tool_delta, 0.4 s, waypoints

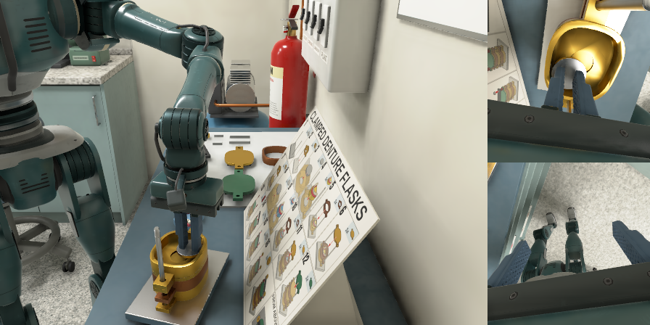R -447 122 488, 0 100 0, -76 0 -65, 110. L -95 416 550, -2 100 -1, -97 -2 26, 13. Base. Camera 1347, 0 43 90, 100 0 0

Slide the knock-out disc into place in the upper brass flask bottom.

R500500500 L505503502500500500501 B500500500
